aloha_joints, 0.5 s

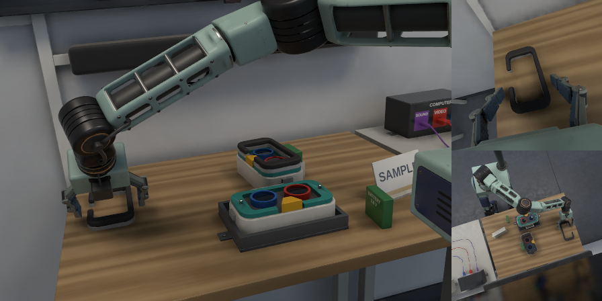R joints -34 86 61 65 64 -72 106, 496 566 28, 64 5 -77, 8 -100 0, 114. Torso joints 355. Camera -322 452 409, 93 -15 -34, -18 -98 -7
[-0.600, 1.506, 1.068, 1.135, 1.119, -1.260, 1.857, 0.82, 0.355]

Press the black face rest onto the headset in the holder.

[-0.602, 1.513, 1.063, 1.129, 1.113, -1.252, 1.860, 0.59, 0.355]
